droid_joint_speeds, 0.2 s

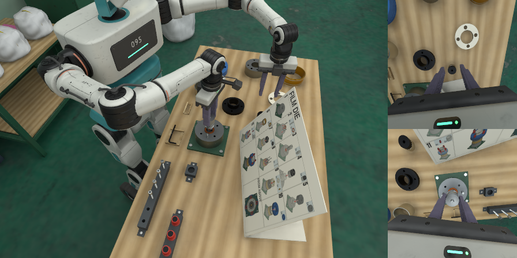R joints 100 7 -96 88 -80 86 -106, 427 32 126, 0 0 -100, 10 -100 0, 39. L joints 99 42 -99 77 -83 89 -30, 551 280 128, 0 0 -100, 90 43 0, 49. Torso joints 390. Base. Camera 733 -473 824, -37 49 -79, 82 58 -3

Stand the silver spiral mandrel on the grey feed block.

[-0.08, 0.00, -0.06, -0.02, -0.08, -0.07, -0.03, 0.77, 0.00, 0.00, 0.00, 0.00, 0.00, 0.00, 0.00, 0.62, 0.000, 0.000, 0.000, 0.00]
